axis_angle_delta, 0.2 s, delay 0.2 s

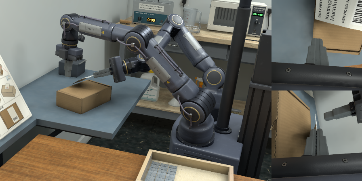R 530 142 136, 77 59 -26, 37 -7 93, 0. L 632 207 137, 3 0 -100, -98 17 -3, 0. Base. Camera -130 1496 617, 31 -89 -34, -93 -36 9

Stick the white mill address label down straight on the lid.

right position: -1.5 0.1 -4.0; gripper: 0.1
left position: -1.7 -4.4 -2.0; rotation: -0.13 0.02 0.99 0.3
